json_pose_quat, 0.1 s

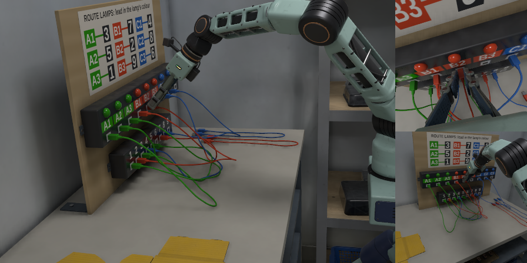R 723 -4 217, 66 3 -75, 5 -100 1, 16. Base. Camera 145 1249 570, 32 -89 -32, -95 -31 -7
{"arm": {"position": [0.723, -0.004, 0.217], "rotation": [0.006, -0.935, -0.023, -0.354], "gripper": 0.016}, "base": [0.000, 0.000, 0.000]}

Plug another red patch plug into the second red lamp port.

{"arm": {"position": [0.725, -0.003, 0.216], "rotation": [0.007, -0.934, -0.023, -0.356], "gripper": 0.027}}
